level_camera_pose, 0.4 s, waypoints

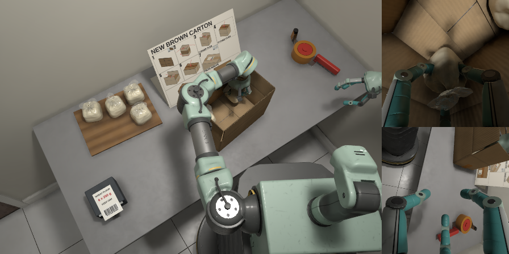R 605 1043 607, -64 77 9, -26 -32 91, 66, tips 0 -41 147, 36 21 147, -35 20 146. L 199 1158 689, 1 99 14, -89 7 -45, 51, tips 0 34 146, 29 -15 146, -30 -18 147. Base. Camera 1252, 0 92 40, 100 0 0
R651761402436577509474468591066t500500500i500500500m500500500 L550789422501599514411507455051t500500500i500500500m500500500 B500500500

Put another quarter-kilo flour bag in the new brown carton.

R651761402436577509474468591067 L550797422501599514411507455036t500493498i488505496m513508496
